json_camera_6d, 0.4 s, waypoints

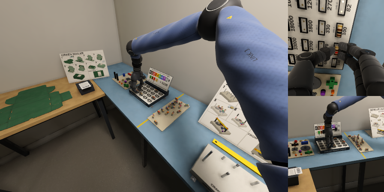R -57 -54 853, -2 81 59, -71 40 -58, 4, tips 0 -13 175, 15 14 177, -15 13 177. Camera 541, 0 -78 -62
{"arm": {"position": [-0.057, -0.054, 0.853], "rotation": [0.706, 0.431, -0.562, -0.708, 0.405, -0.579], "gripper": 0.004, "thumb": [0.000, -0.013, 0.175], "index": [0.015, 0.014, 0.177], "middle": [-0.015, 0.013, 0.177]}}

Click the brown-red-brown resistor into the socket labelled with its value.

{"arm": {"position": [-0.057, -0.058, 0.850], "rotation": [0.706, 0.430, -0.562, -0.708, 0.407, -0.577], "gripper": 0.000, "thumb": [0.000, 0.008, 0.165], "index": [0.015, -0.004, 0.169], "middle": [-0.015, -0.006, 0.170]}}
